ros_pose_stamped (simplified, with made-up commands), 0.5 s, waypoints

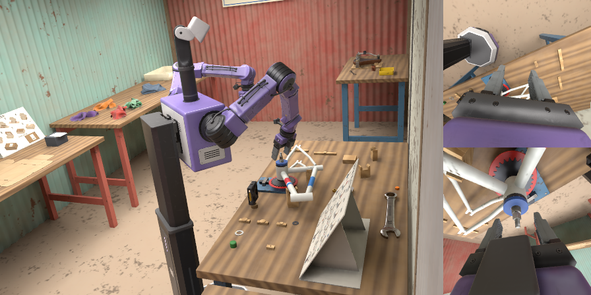R 442 1 170, -9 41 -91, -97 -24 -1, 69. L 464 317 302, 0 0 -100, 99 15 0, 51. Base. Camera -464 -1597 933, 34 87 -35, 91 -40 -13
right_pose: {position: {x: 0.4425, y: 0.0009, z: 0.1702}, orientation: {x: -0.769, y: 0.602, z: 0.167, w: 0.134}}
right_gripper: {position: 0.0694}
left_pose: {position: {x: 0.4643, y: 0.3172, z: 0.3018}, orientation: {x: -0.653, y: -0.757, z: 0.000, w: 0.002}}
left_gripper: {position: 0.0507}
base: {forward: 0.0000, left: 0.0000, turn_left: 0.000}

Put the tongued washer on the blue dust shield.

right_pose: {position: {x: 0.4494, y: -0.0811, z: 0.2173}, orientation: {x: -0.853, y: 0.499, z: 0.129, w: 0.077}}
left_pose: {position: {x: 0.4199, y: 0.1809, z: 0.2465}, orientation: {x: -0.766, y: -0.643, z: -0.001, w: 0.001}}
base: {forward: 0.0002, left: 0.0000, turn_left: 0.000}
